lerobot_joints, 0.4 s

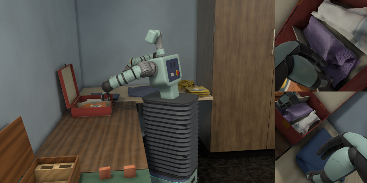R joints 88 63 -74 116 85 -63 59, 504 -90 183, -1 1 -100, 78 63 0, 36, tips 13 15 105, 17 64 106, 3 64 105. L joints 63 44 -61 104 81 -125 143, 517 165 51, -12 -1 -99, -82 -57 10, 19, tips 12 -24 105, 18 -55 105, 3 -55 105. Torso joints 206. Base. Camera -837 1814 625, 51 -83 -23, -85 -52 -3
{"right_j1.pos": 87.8, "right_j2.pos": 63.2, "right_j3.pos": -73.9, "right_j4.pos": 116.5, "right_j5.pos": 85.4, "right_j6.pos": -63.4, "right_j7.pos": 59.0, "right_grip.pos": 45, "right_thumb_x.pos": 12.8, "right_thumb_y.pos": 14.8, "right_thumb_z.pos": 104.7, "right_index_x.pos": 17.4, "right_index_y.pos": 63.8, "right_index_z.pos": 105.7, "right_middle_x.pos": 3.5, "right_middle_y.pos": 63.7, "right_middle_z.pos": 105.2, "left_j1.pos": 63.1, "left_j2.pos": 43.9, "left_j3.pos": -60.9, "left_j4.pos": 104.4, "left_j5.pos": 80.8, "left_j6.pos": -125.3, "left_j7.pos": 143.3, "left_grip.pos": 24, "left_thumb_x.pos": 12.2, "left_thumb_y.pos": -23.6, "left_thumb_z.pos": 104.8, "left_index_x.pos": 17.6, "left_index_y.pos": -55.3, "left_index_z.pos": 105.1, "left_middle_x.pos": 3.1, "left_middle_y.pos": -55.1, "left_middle_z.pos": 104.8, "t1.pos": 205.6, "forward.pos": 0.0, "left.pos": 0.0, "turn_left.pos": 0.0}

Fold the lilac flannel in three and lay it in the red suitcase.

{"right_j1.pos": 87.8, "right_j2.pos": 63.2, "right_j3.pos": -73.9, "right_j4.pos": 116.5, "right_j5.pos": 85.4, "right_j6.pos": -63.4, "right_j7.pos": 58.9, "right_grip.pos": 45, "right_thumb_x.pos": 13.0, "right_thumb_y.pos": 14.7, "right_thumb_z.pos": 104.9, "right_index_x.pos": 17.4, "right_index_y.pos": 64.0, "right_index_z.pos": 105.7, "right_middle_x.pos": 3.5, "right_middle_y.pos": 64.2, "right_middle_z.pos": 105.1, "left_j1.pos": 65.3, "left_j2.pos": 44.9, "left_j3.pos": -58.8, "left_j4.pos": 104.1, "left_j5.pos": 81.8, "left_j6.pos": -124.8, "left_j7.pos": 141.9, "left_grip.pos": 24, "left_thumb_x.pos": 12.3, "left_thumb_y.pos": -23.6, "left_thumb_z.pos": 104.4, "left_index_x.pos": 17.5, "left_index_y.pos": -55.4, "left_index_z.pos": 105.1, "left_middle_x.pos": 3.1, "left_middle_y.pos": -54.9, "left_middle_z.pos": 104.8, "t1.pos": 205.6, "forward.pos": 0.0, "left.pos": 0.0, "turn_left.pos": 0.0}
